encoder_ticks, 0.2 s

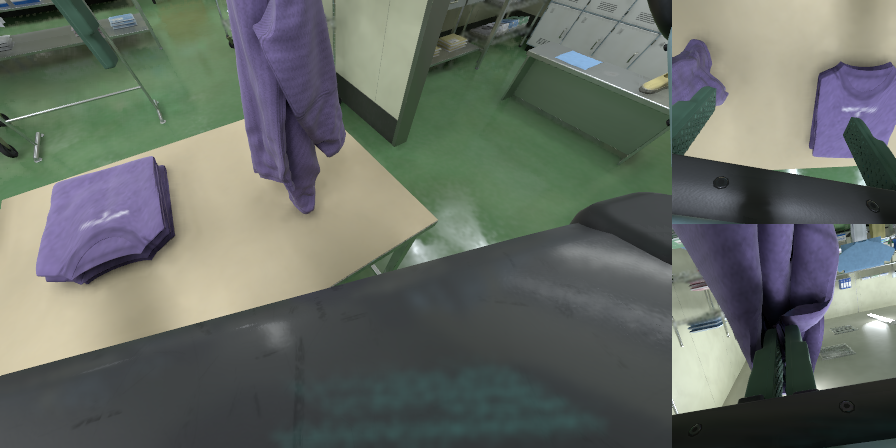R joints 134 29 -74 97 -125 67 -124, 596 -52 1419, 91 34 -24, -35 94 -1, 5. L joints 133 35 -77 88 109 -116 59, 473 202 1259, 2 0 -100, 0 100 0, 110. Torso joints 461. Base. Head -15 58. Camera 146 -18 1364, 51 -14 -85, -26 -97 0
3576,2373,1206,3150,625,2809,636,5,3561,2449,1174,3044,3287,729,2716,110,461,0,0,2048,1876,2708

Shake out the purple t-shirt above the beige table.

3519,2370,1188,3129,619,2780,632,0,3499,2439,1167,3018,3265,736,2693,110,485,0,0,2048,1877,2708
